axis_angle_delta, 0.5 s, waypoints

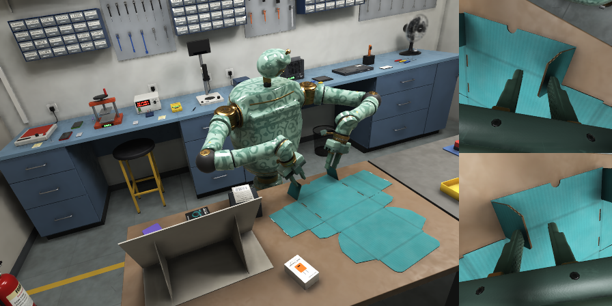R 410 -92 81, 0 40 -92, -1 92 40, 35. L 409 88 79, 1 -39 -92, -1 92 -39, 35. Base. Camera 1214 -732 785, -82 34 -47, 45 88 -14

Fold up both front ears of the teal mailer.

right position: 0.0 3.0 -4.4; rotation: -1.00 -0.02 0.01 6.8
left position: 0.1 -3.0 -4.4; rotation: 1.00 -0.05 -0.01 7.1
base: 0.0 0.0 0.0
